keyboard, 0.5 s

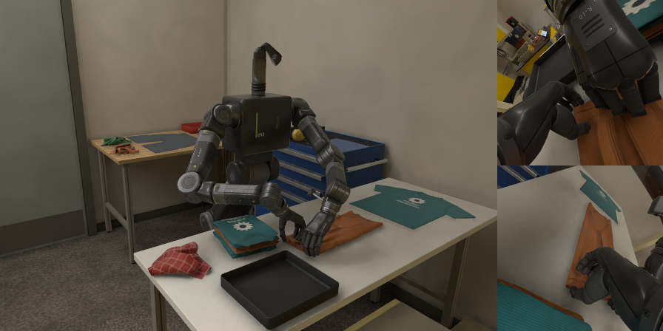R 168 665 1271, 1 100 0, 86 -1 50, 35, tips 15 22 124, 21 72 125, 4 72 125, -13 71 122, -28 73 109. L 239 665 1186, 1 100 1, 74 -1 68, 38, tips 15 -20 124, 21 -72 125, 4 -74 125, -13 -72 122, -28 -74 109. Base. Camera 1482, 0 29 96, 100 -2 0

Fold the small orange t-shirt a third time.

R> d4 w2 x35 thumb 3 30 -11 index 0 -19 -5 middle 0 -12 -3 ring 0 -5 0 little 0 -5 0 L> d5 w3 x38 thumb 2 -28 -10 index 0 17 -4 middle 0 11 -3 ring 0 7 0 little 0 7 0
